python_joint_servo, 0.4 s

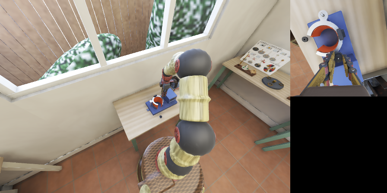R joints 24 11 37 89 0 42 -103, 538 -223 149, 1 -1 -100, 98 -18 1, 23. Torso joints 257. Camera 47 161 920, 55 -23 -80, -38 -93 0
arm.servo_j([0.415, 0.193, 0.653, 1.553, -0.003, 0.732, -1.799])
arm.gripper.move(0.023)
torso.move(0.257)

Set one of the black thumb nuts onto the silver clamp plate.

arm.servo_j([0.415, 0.190, 0.653, 1.559, -0.001, 0.721, -0.809])
arm.gripper.move(0.013)
